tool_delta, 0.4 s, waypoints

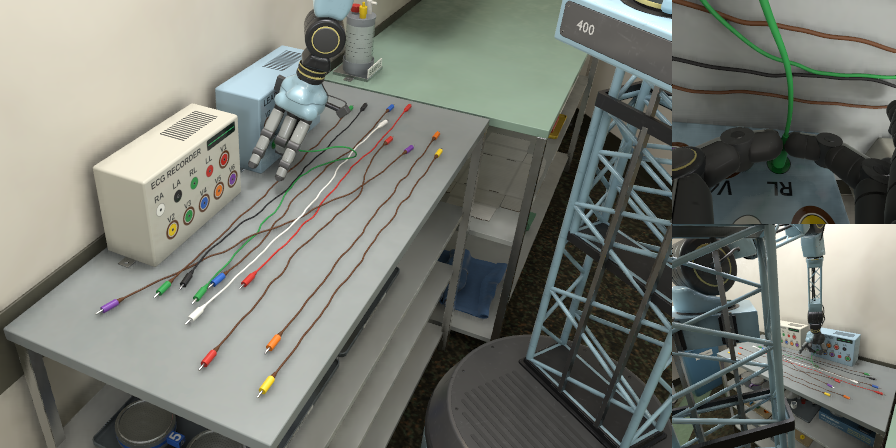R -80 744 1341, -28 96 1, -32 -8 -95, 1, tips 0 -14 158, 30 101 174, 0 11 160, -30 108 170. Base. Camera 790, 2 57 82, 100 -4 0

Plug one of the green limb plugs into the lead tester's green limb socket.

R500502498500500499508t500494500i500519487m500506500r500513490 B500500500
